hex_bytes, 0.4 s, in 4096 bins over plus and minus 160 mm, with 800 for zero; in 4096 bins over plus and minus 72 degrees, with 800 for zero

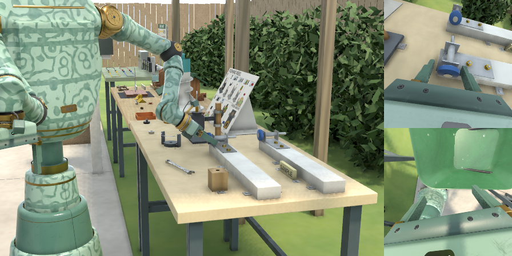R -426 357 1075, 0 100 0, -68 0 -73, 110. L 74 452 1781, 80 57 20, 23 1 -97, 64. Base. Camera 511, 0 22 98, 100 0 0

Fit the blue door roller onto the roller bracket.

8008008008008008000008047FF7B98008008006BB800800800
